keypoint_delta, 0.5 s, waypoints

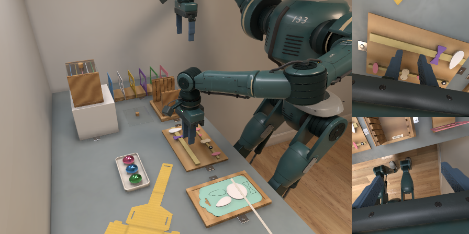R 34 270 1053, 0 100 0, -36 0 93, 110. L 37 516 694, -1 100 0, -42 0 91, 30. Base. Camera 575, -1 53 85, 100 1 0

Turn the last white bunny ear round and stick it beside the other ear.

L467505591503501503498501501
